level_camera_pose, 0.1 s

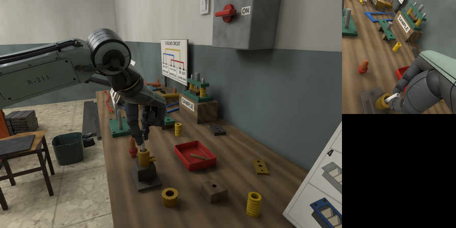R -82 257 514, -3 100 -2, 50 3 86, 4, tips 19 35 149, 22 62 150, 8 53 78, -13 50 69. Camera 396, -1 35 94, 100 3 0
R480564379497600498550503586004t500500500i500500500m500500500r500500500

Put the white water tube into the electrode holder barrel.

R478559381497600498546503589014t501494499i498514500m500499505r500499504
